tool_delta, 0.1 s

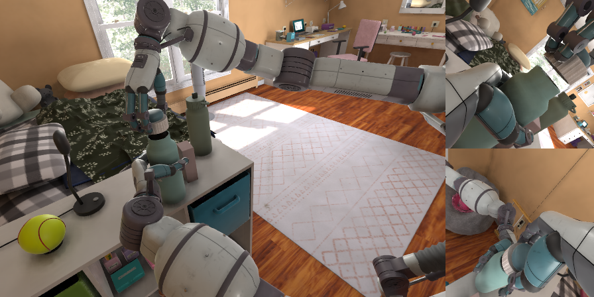R -195 268 549, 0 100 0, -30 0 -95, 60, tips 21 18 153, 30 100 154, 5 98 154. L -180 403 563, 49 17 85, 87 0 -50, 76, tips 21 -9 153, 30 -107 155, 6 -105 154. Camera 540, -3 56 83, 100 6 0

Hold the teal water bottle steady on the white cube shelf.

R500500500500500500485t503533493i499476496m500489498 L500500500500500500493t500496500i500504500m500505500
